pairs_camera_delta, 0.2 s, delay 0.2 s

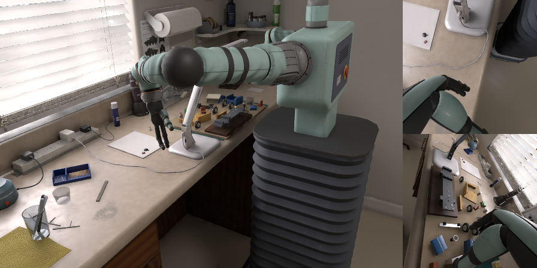R 258 -249 1576, 12 89 44, -96 21 -17, 53, tips 13 -7 104, 13 81 106, 5 36 62. L -98 9 1012, 41 81 -41, 24 -53 -81, 81, tips 13 10 103, 18 -89 104, 3 -90 105. Base. Camera 612, -4 -90 -43

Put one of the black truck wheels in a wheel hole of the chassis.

R: position x=-77 y=+47 z=+21 rotation rx=-2.3 ry=-26.4 rz=-9.8 grip=-18 thumb thumb_x=+0 thumb_y=+13 thumb_z=+0 index index_x=+0 index_y=-12 index_z=-1 middle middle_x=+0 middle_y=+0 middle_z=+0 | L: position x=-1 y=+0 z=+1 | base forward=+0 left=+0 turn_left=+0.0
